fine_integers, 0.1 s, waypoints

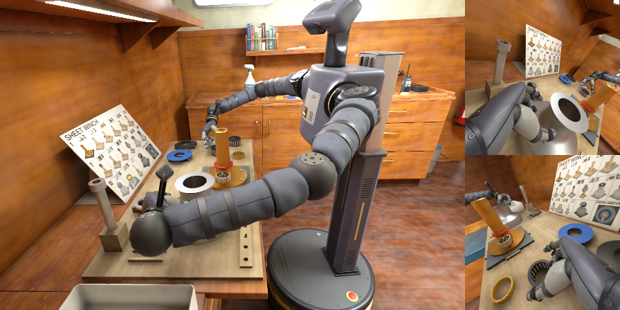R 490 -209 65, -44 65 -61, 83 56 0, 62, tips 15 -5 124, 15 99 125, 7 44 74, -10 40 66, -21 39 59. L 580 343 144, -46 -75 -47, -86 51 1, 44, tips 15 -6 125, 15 -87 126, 6 -43 74, -10 -40 66, -21 -40 59. Base. Camera 454 867 510, -4 -90 -43, -100 6 -4
48996,-20937,6535,-10671,-20192,-5235,6199,1509,-536,12432,1506,9939,12547,659,4386,7371,-984,4012,6579,-2110,3939,5924,58041,34322,14350,10481,-18442,6208,4430,1537,-583,12452,1519,-8692,12557,592,-4334,7412,-961,-4016,6607,-2097,-3957,5897,0,0,0

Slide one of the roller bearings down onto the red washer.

48948,-20879,6329,-10523,-20326,-5194,6064,1504,-286,12431,1509,9687,12549,660,4399,7355,-987,4017,6597,-2129,3926,5790,58034,34302,14357,10544,-18572,6196,4481,1544,-526,12451,1524,-8697,12554,570,-4349,7377,-967,-4012,6586,-2071,-3960,5902,-23,0,0
